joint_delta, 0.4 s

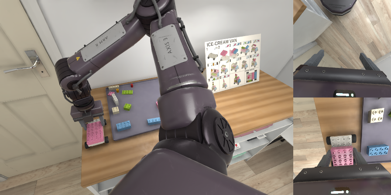R joints -46 136 31 111 -56 19 12, 455 -281 51, 0 0 -100, -71 -71 0, 62. L joints 121 21 -115 93 -76 28 159, 502 91 140, 0 0 -100, 0 100 0, 110. Torso joints 630. Base. Head -63 43. Camera 89 -73 547, 33 -65 -68, -89 -45 0

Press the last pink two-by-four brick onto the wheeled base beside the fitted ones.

R504499498501498504499490 L502501501502499501501500 T499 B500500500
